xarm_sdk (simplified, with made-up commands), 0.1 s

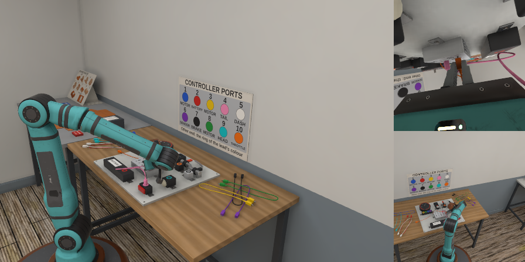R 397 -154 72, 25 83 -51, -96 28 0, 12. Base. Camera -463 -1189 725, 72 61 -33, 66 -75 3
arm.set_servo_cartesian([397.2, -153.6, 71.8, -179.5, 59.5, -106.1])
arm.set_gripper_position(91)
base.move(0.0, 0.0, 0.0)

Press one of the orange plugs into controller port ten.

arm.set_servo_cartesian([397.1, -153.7, 61.0, -179.9, 58.9, -106.4])
arm.set_gripper_position(0)
base.move(-0.1, -0.1, 0.0)
